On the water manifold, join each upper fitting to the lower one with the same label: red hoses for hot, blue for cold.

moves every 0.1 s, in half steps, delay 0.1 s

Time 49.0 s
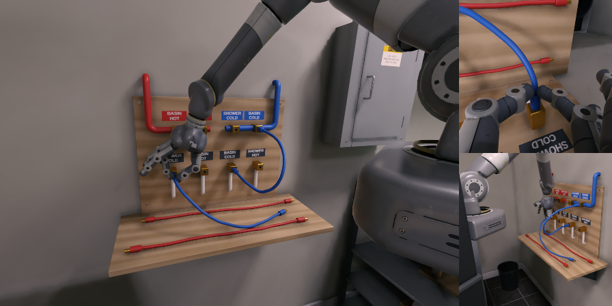C514 R460565421464593505409466478002t500486676i530597676m500512677r470597675e551433388

Rt500497499i500521486m500501499r500520488
R502498496t500494500i500520486m500506501r500518488
Rt500494500i500514489m500507501r500512491
R502500499
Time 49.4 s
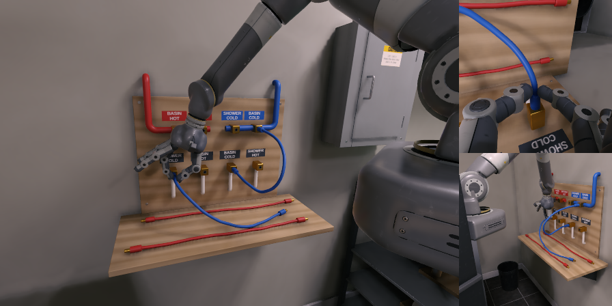C514 R460565421464593505409466478007t500483675i530617663m500514677r470617664e551433388

R503498500t500498500m500502500r500505495
R504492499r500503497
R512482495499502498500t500501500
R520476493499504498500
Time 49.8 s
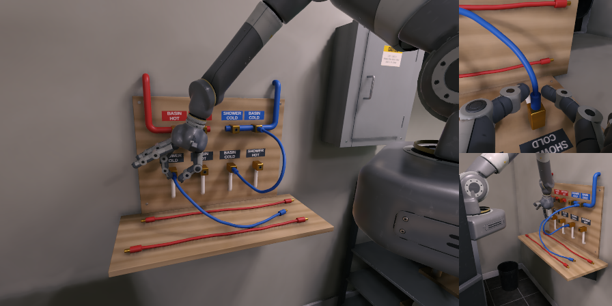C514 R460565421464593505409466478015t500479675i530624657m500518678r470624658e551433388

R538468492499506498500
R554460493497512497500
R570456493493516495500
R583456493492520494500
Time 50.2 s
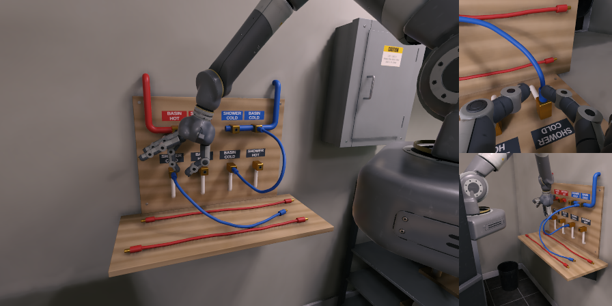C514 R468558419466594506407467484015t500480675i530624657m500518678r470624657e557425384

R591456493494524492500
R597456494492524491500
R599456492491526492500
R600458494491526492500
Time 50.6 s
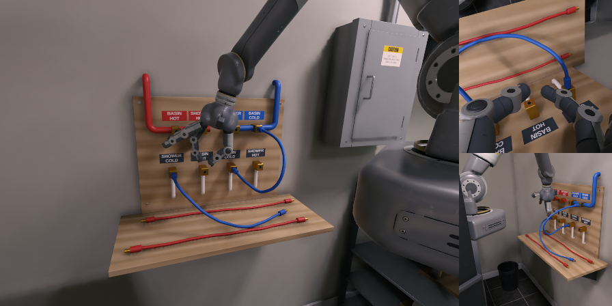C514 R488548417471596506404471501014t500480675i530624657m500518678r470624657e568414374

R599456492491526492500
R599456492492526491500
R599456492492524491500
R598456495489524491500
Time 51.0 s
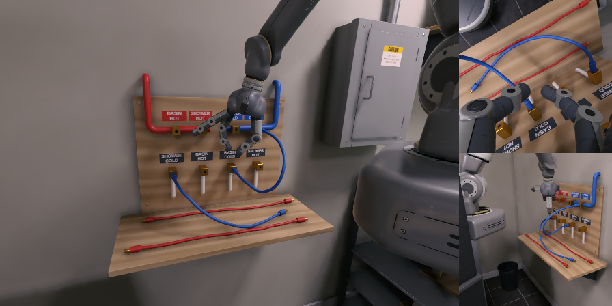C514 R510538416477597506405476522014t500480675i530624657m500518678r470624657e578405360

R598456495489526491500
R598456495491526492500
R599456492492526491500
R600456494492526491500
